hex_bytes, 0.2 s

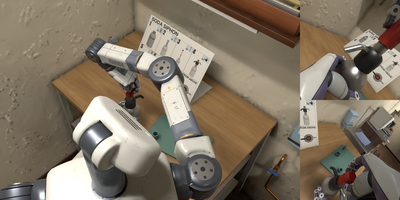R -93 975 868, 2 100 1, 94 -2 -35, 25, tips 15 26 124, 24 66 125, 6 67 125, -10 43 56, -22 42 51. L -85 1135 872, 87 26 41, 42 1 -91, 71, tips 15 -4 125, 21 -90 126, 4 -91 125, -12 -92 122, -28 -93 108. Base. Camera 1240, -1 77 64, 100 1 0

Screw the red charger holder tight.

8097FB8048018056D6B847FA76781C80884E8098018598148008008008008008008008008008008008006AE80A7AC7E87F982F7F88018157F680080080080B8107FD800800800
